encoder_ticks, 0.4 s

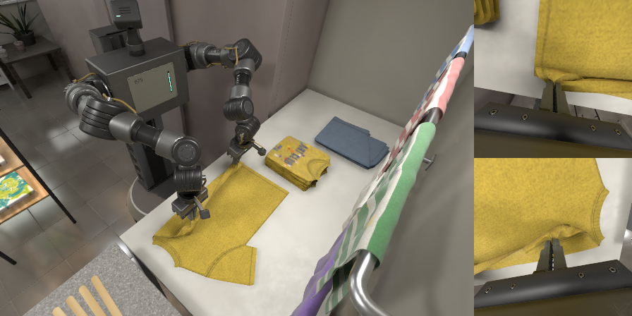R joints 112 11 -132 64 -68 39 -44, 639 -228 899, -7 0 -100, 7 -100 0, 4. L joints 112 1 -127 76 -61 43 -11, 553 78 876, -21 -2 -98, 7 -100 0, 4. Torso joints 623. Base. Camera 1041 -470 1649, -46 52 -72, 72 69 4
3326,2178,545,2773,1270,2488,1548,4,3327,2056,598,2910,1349,2534,1918,4,623,0,0,2048

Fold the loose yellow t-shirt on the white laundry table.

3273,2144,513,2695,1289,2507,1523,6,3302,2032,568,2849,1349,2580,1881,0,623,0,0,2048
